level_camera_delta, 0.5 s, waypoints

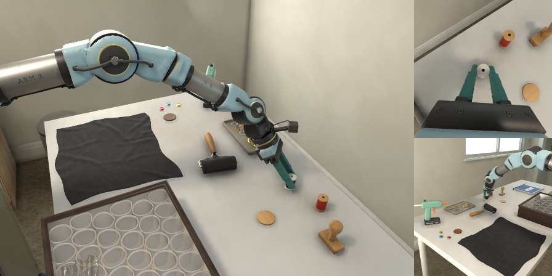R 239 663 717, 54 82 -18, -31 -1 -95, 27. Camera 693, 0 59 81, 100 0 0

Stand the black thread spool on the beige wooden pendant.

R495487493500500500473
